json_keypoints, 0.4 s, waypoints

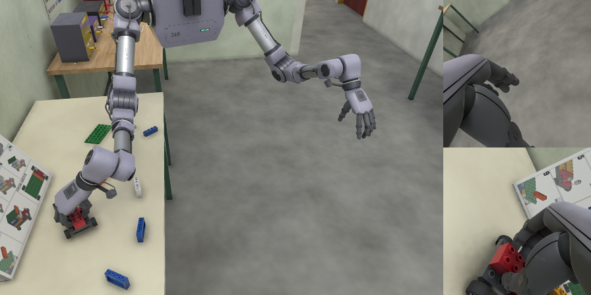R 561 -554 51, -24 -7 -97, 25 -97 1, 25, tips 15 26 124, 22 67 124, 5 66 124, -12 43 56, -28 40 51. L 594 423 134, 0 0 -100, -100 0 0, 96, tips 15 12 123, 26 -105 124, 5 -106 125, -16 -106 122, -40 -102 103. Base. Camera 1337 -413 846, -72 31 -62, 40 92 0
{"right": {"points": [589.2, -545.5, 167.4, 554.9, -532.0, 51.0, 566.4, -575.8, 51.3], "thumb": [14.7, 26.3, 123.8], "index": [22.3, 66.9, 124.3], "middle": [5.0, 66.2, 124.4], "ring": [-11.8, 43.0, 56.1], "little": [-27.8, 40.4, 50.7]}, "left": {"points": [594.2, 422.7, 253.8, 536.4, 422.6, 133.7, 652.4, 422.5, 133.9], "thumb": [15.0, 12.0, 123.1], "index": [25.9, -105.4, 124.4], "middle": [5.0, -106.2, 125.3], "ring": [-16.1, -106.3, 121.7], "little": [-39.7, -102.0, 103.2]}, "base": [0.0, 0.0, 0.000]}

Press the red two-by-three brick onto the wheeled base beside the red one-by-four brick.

{"right": {"points": [585.9, -545.7, 166.4, 552.2, -537.9, 50.4, 560.4, -569.6, 50.5], "thumb": [14.8, 25.4, 123.8], "index": [22.3, 67.4, 123.6], "middle": [5.0, 65.8, 124.9], "ring": [-11.7, 43.1, 56.1], "little": [-27.6, 40.5, 50.7]}, "left": {"points": [592.2, 424.6, 253.9, 534.3, 424.7, 133.9, 650.3, 424.7, 134.0]}, "base": [0.0, 0.1, 0.000]}
